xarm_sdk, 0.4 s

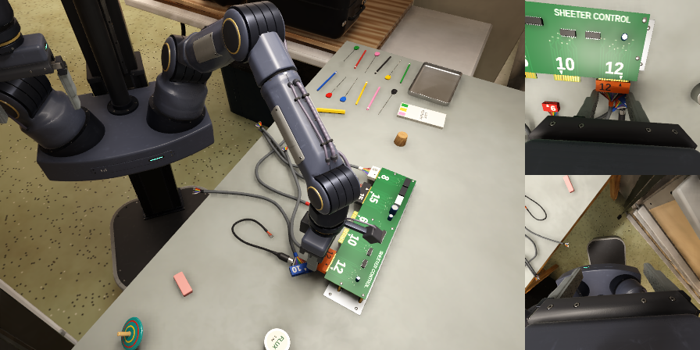R 307 -96 334, 0 0 -100, 0 -100 0, 110. L 592 349 43, 0 1 -100, 64 -77 -1, 48. Camera 912 114 739, -62 21 -76, 32 95 0
right.set_servo_cartesian([306.6, -95.8, 333.9, -180.0, 0.2, -0.1])
right.set_gripper_position(850)
left.set_servo_cartesian([592.0, 349.5, 42.6, -179.6, -0.2, 39.8])
left.set_gripper_position(373)

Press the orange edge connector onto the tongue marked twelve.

right.set_servo_cartesian([308.4, -94.1, 333.7, -180.0, 0.2, -0.1])
left.set_servo_cartesian([586.7, 345.3, 56.1, -180.2, -1.5, 39.9])
left.set_gripper_position(682)
